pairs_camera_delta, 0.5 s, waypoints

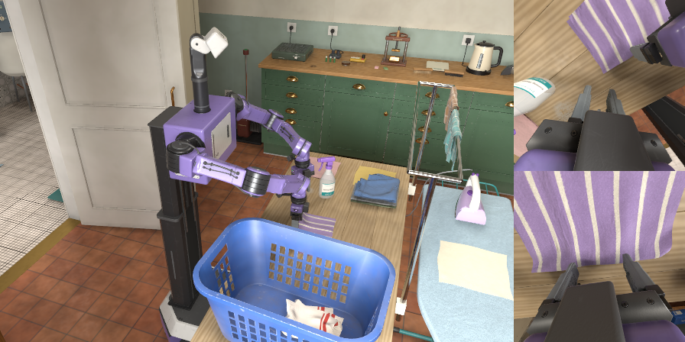R 176 233 1884, 0 86 51, -28 49 -83, 84. L 214 86 1973, 8 90 43, -91 24 -33, 31. Base. Camera 2032, -1 -85 -53

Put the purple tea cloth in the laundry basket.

R: position x=+4 y=+2 z=+5 rotation rx=+1.4 ry=+3.3 rz=+1.4 grip=+4 | L: position x=+3 y=-2 z=+0 rotation rx=-1.1 ry=-1.5 rz=+0.5 | base forward=+0 left=+0 turn_left=+0.0
